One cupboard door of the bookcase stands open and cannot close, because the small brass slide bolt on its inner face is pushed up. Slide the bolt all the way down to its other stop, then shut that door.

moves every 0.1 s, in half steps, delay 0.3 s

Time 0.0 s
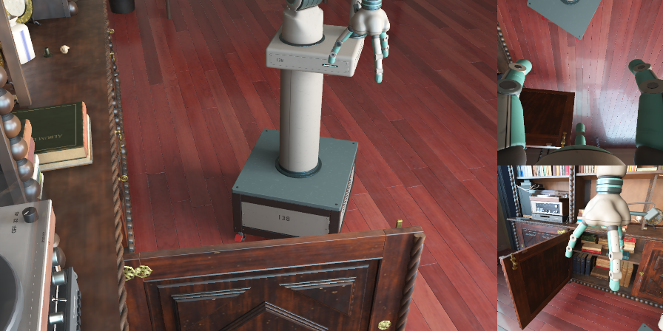C535 R588689663500600500596500471184t500394679i591553679m409553679e549573752

hold
R500502493
R499506478
R504512456501506494500
R510518434501516489500
R513524419501524484500
R517528414501528482500
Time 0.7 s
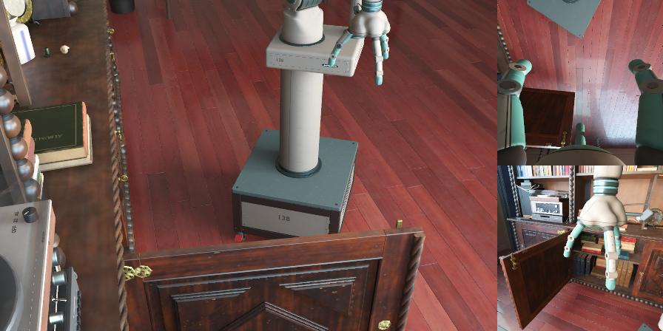C535 R589690658502600500595498469184t500394679i591553679m409553679e551573748

R518530413500528480500
R518532413500530480500
R518532413500530480500
R520532411500530480500
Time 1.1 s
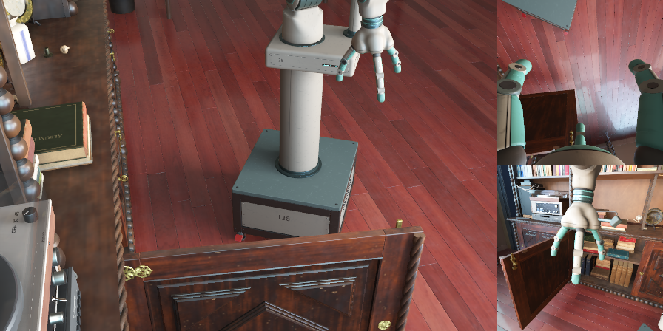C535 R592696640515599500586487451184t500394679i591553679m409553679e558577731

R520532411501530479500
R519532410500530477500
R518532408499530478500
R518530405499530478500
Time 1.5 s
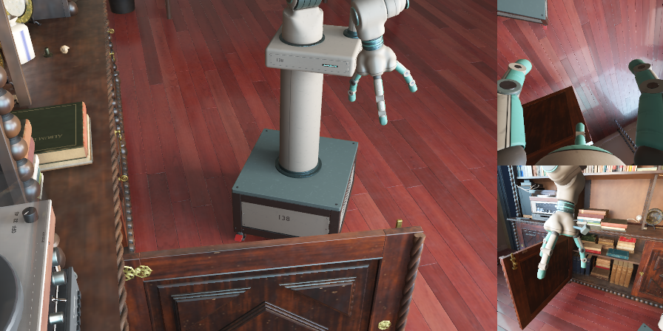C535 R597703620529596497570477432184t500394679i591553679m409553679e561585714

R518530405500532480500
R518530405500532480500
R517530404499530478500
R515528402500530477500
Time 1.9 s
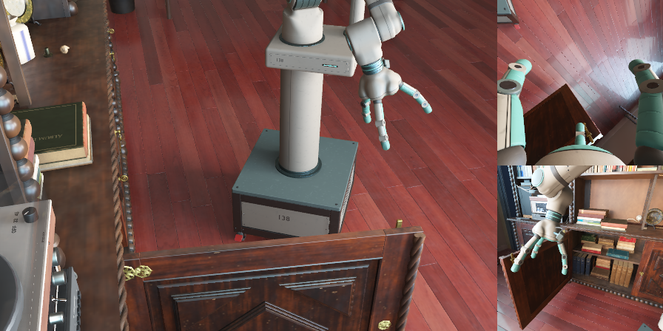C535 R602710599542590490548469418184t500394679i591553679m409553679e562595699

R514526401500530477500
R514526401499530478500
R511524400500530480500
R511522400500530480500
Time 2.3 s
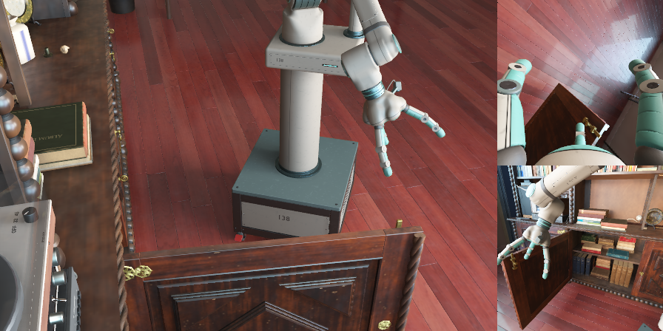C535 R605717577552583480523464410184t500394679i591553679m409553679e562610685

R512520407498524484500
R507520421499516488500
R503514442498510494500
R502508463498504497500
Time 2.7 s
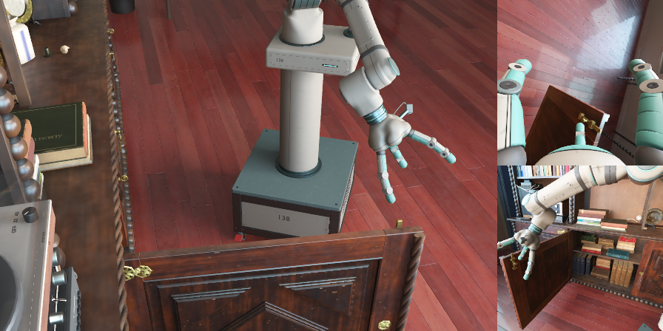C535 R608722555557576470499464407184t500394679i591553679m409553679e562628674

R503500480
hold
R502498499
hold
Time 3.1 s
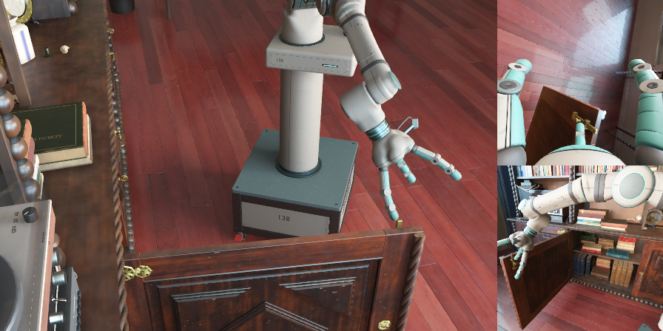C535 R608725546558574467494464407184t500394679i591553679m409553679e562640670

hold
R500504497
R501510492
R503518488
R504524482
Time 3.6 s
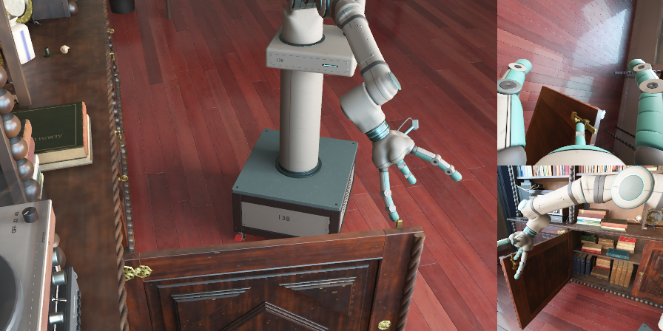C535 R608724546558574467494463407184t500394679i591553679m409553679e562640670

R502528486
R501526492
R500526497
R501534504
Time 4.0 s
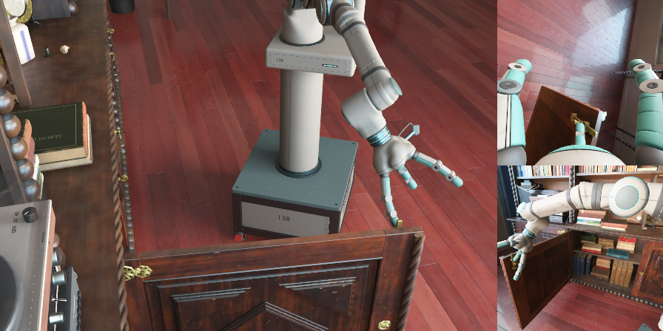C535 R609729542558574467494464407184t500394679i591553679m409553679e562650668

R500542513
R500552520m497496500
R500562526
R500568530m494489501
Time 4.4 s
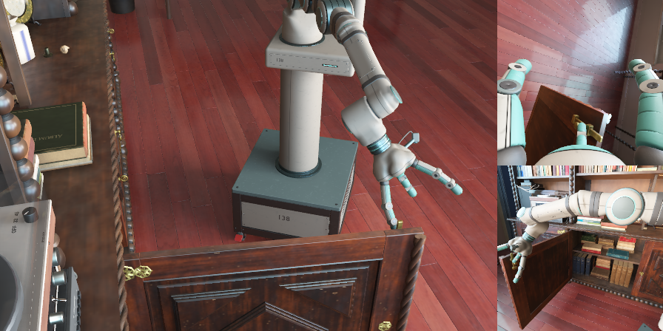C535 R609733541558574465495461408184t500394679i591553679m413560679e563651668

R501566527m492485502
R501560527m492484502
R500554526m490482501
R497550522m485482499
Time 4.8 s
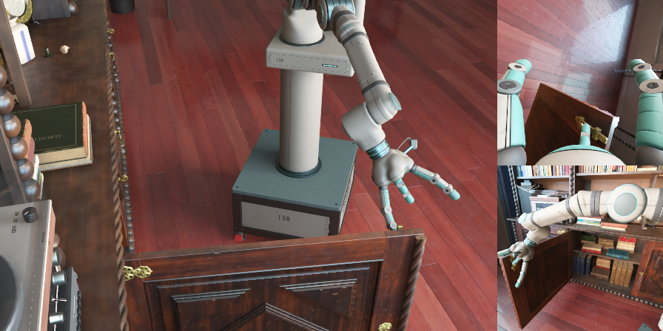C535 R609740544556574463496458409184t500394679i591553679m414566677e563649668

R490522507m479491495
R496494498m490500496
R500476490m501505499
R501460482m504506500
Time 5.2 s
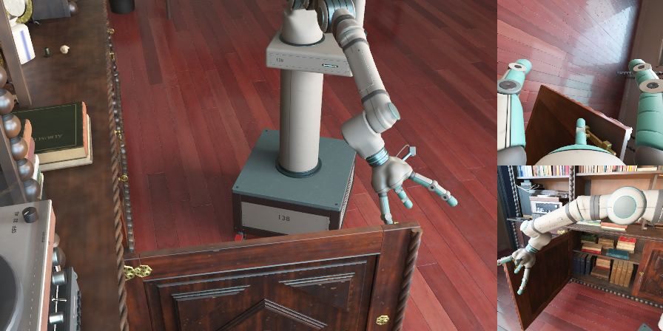C535 R609748547557575466495461408184t500394679i591553679m409546680e563653668

R500458480m503503501
R500460480m502505500
R499476488m502506500
Rm501503500
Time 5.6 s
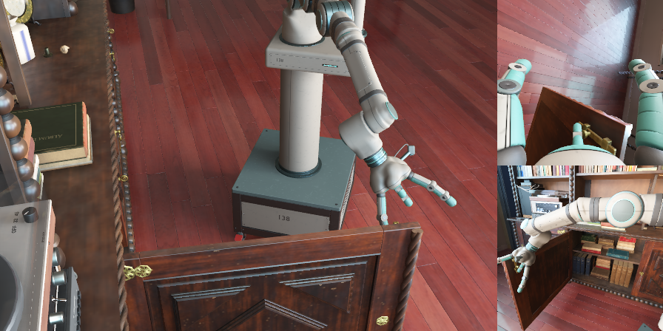C535 R609743545558574467494464407184t500394679i591553679m406547679e562654667

hold
hold
hold
hold
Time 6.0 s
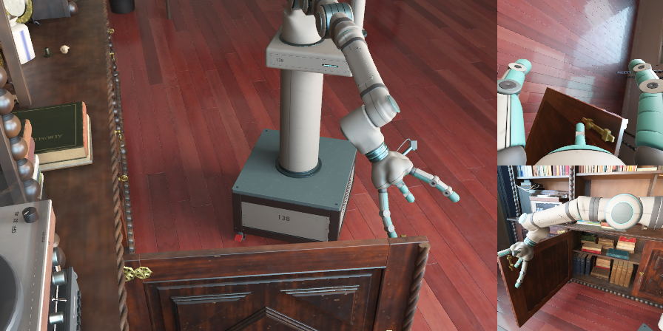C535 R609739543558574467494463407184t500394679i591553679m408553679e562655667

hold
R500496500
R500488500498500501500
R500480500496500501500
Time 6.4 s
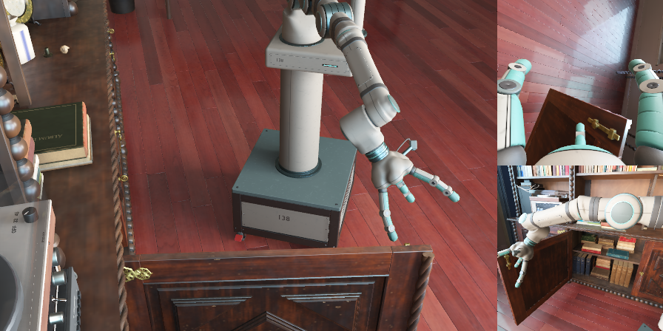C535 R609739543558574467494463407184t500394679i591553679m408553679e562655667

R496474498485500504500
R489474496476498508500
R483474488469498512500
R480482480467498513500
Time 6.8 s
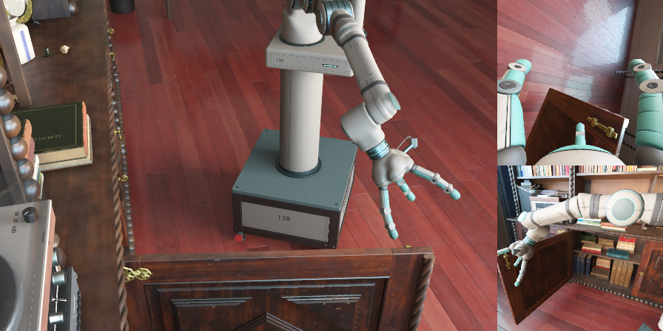C535 R609736542558573464494460408184t500394679i591553679m408553679e562648668

R478488471467498513500
R476492466467498513500
R474498460467498513500
R473504452466498511500
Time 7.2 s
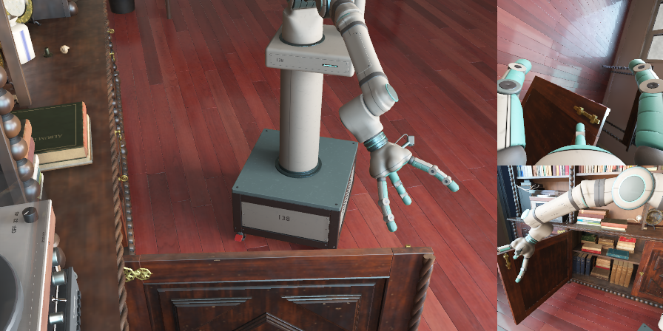C535 R605731538553568448500439421184t500394679i591553679m408553679e561639671

R474512447467498510500
R476518446472498509500
R480516455482498506500
R488514464
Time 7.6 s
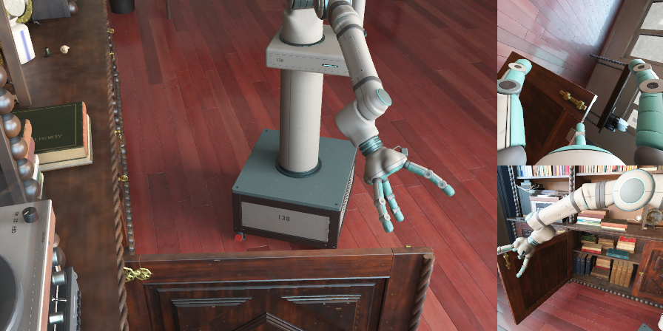C535 R599731528548557433509422439184t500394679i591553679m408553679e559646670

R493512475
R497516487
R498514491
R499516496
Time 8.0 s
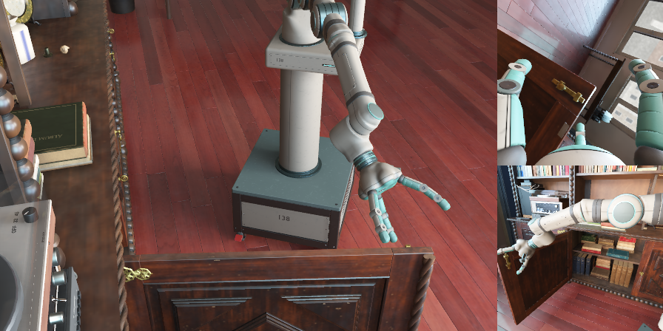C535 R595734518546552428513416447184t500394679i591553679m408553679e558659667

R500514503
R500514513m500499500
R498510524
R496506534m501495501e492446506
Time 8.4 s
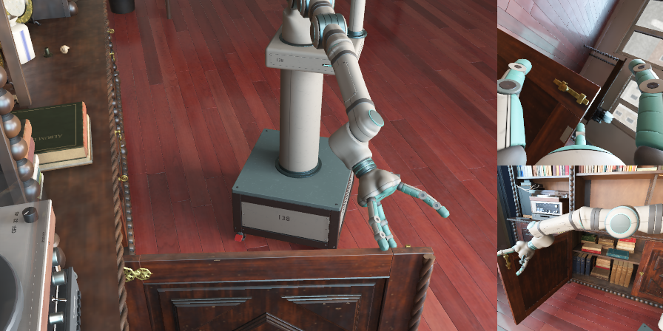C535 R595737517546552428512416448184t500394679i591553679m408555679e558664667

R493502543506498501500m501493502
R490500553512496506500m501492502
R484496561521492511500m501492502
R482490565528488514500m501491502
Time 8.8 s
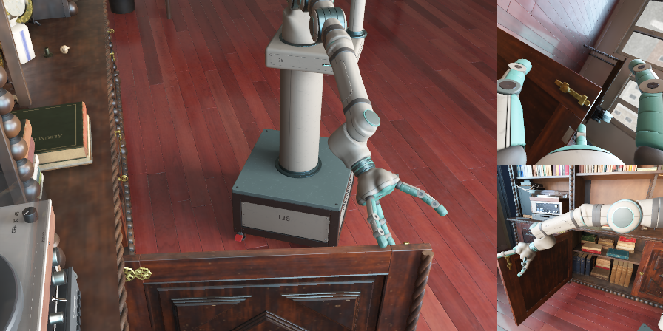C535 R594738522546552428513416448184t500394679i591553679m408557678e557653668

R480488566532488516500m501491502
R479488564533488517500m501491502
R476490561532488518500
R478490557528490516500
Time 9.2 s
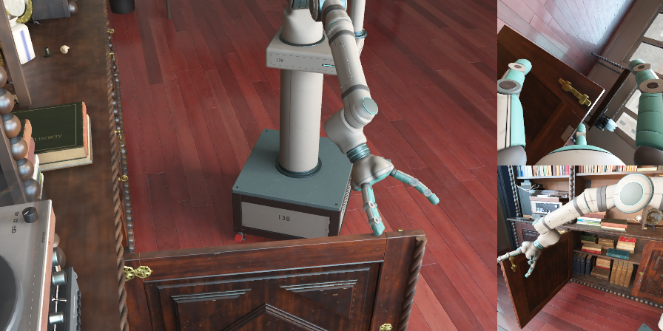C535 R591736536545565439525425438184t500394679i591553679m408555678e557637672

R484494548521494511500m500492501
R488500537514496505500m499493501
R492504529510498500500
R493506520507500500500
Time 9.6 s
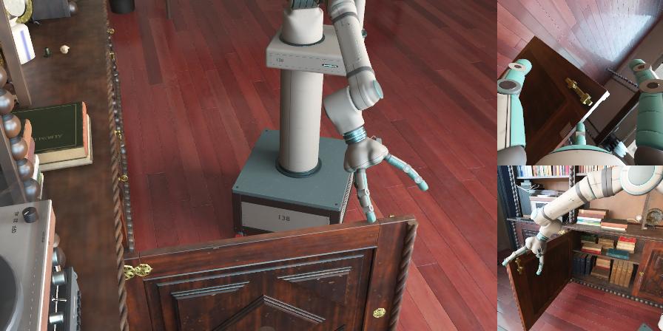C535 R586734549540580456539442429184t500394679i591553679m410552679e558627675

R495506514m499495501
hold
Rm499495500
hold
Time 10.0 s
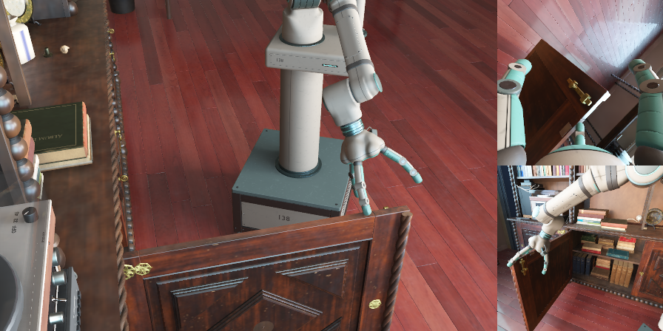C535 R584733554539583459541445428184t500394679i591553679m409552679e558624677

hold
R500496500
R505486496m499495501
R518476484506500501500
R531472471508498504500m499500500
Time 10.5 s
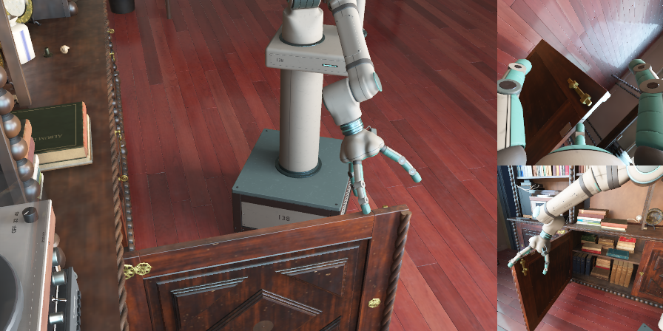C535 R584733555539583460541445427184t500394679i591553679m408551679e558624677

R539490465509498505500m501504500
R539516465510498507500m501505500
R529534475508496507500
R513538485504496505500
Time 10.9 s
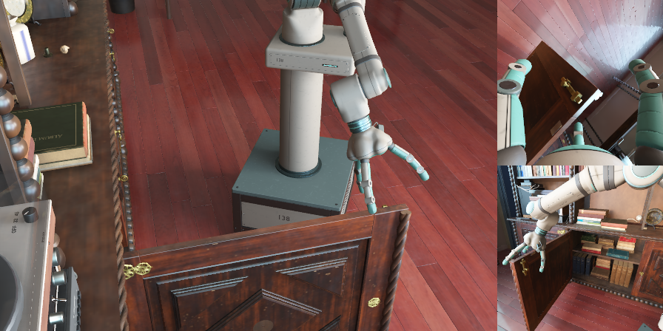C535 R590729550538586465543450425184t500394679i591553679m408549679e561630674

R505532491502498503500
R502520496
R500508497
hold
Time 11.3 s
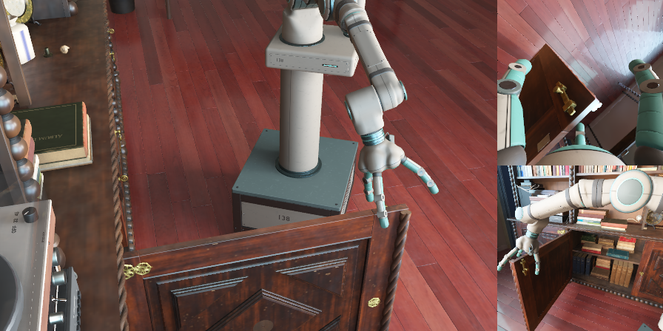C535 R594737546534589471547457423184t500394679i591553679m408553679e564645669

hold
hold
hold
R496498511500498500500
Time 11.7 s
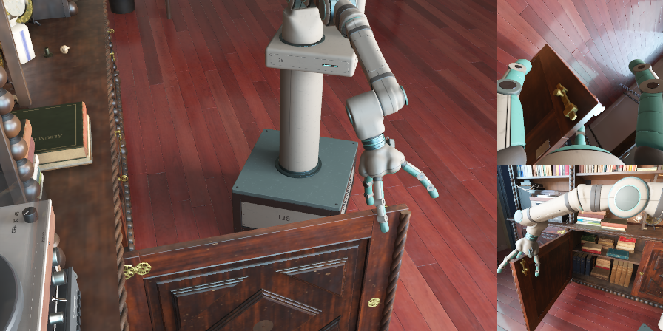C535 R594738546534589470547456424184t500394679i591553679m408553679e564646669

R493498523
R491496535502500499500
R491496547505502496500
R484494565509504495500m501498500
R480492581513504497500
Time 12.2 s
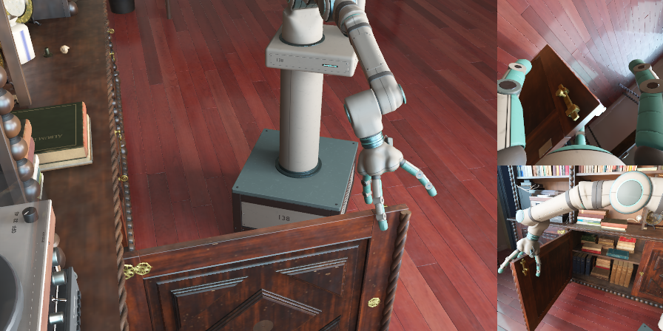C535 R593738549535589471548456424184t500394679i591553679m408553679e564638671

R470488602519504498500m501497501
R461484613524506499500m501497501
R452484621528506501500
R447484622531504504500m501496501
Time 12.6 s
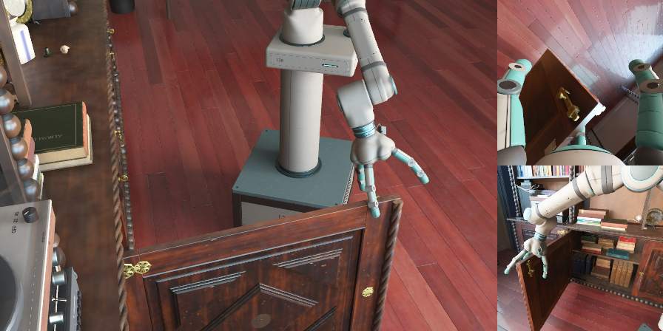C535 R589736565536590476545460420184t500394679i591553679m408555678e561621678

R440486619533504507500
R434488614533504510500
R429490611533504513500
R425494609529504515500m501500500
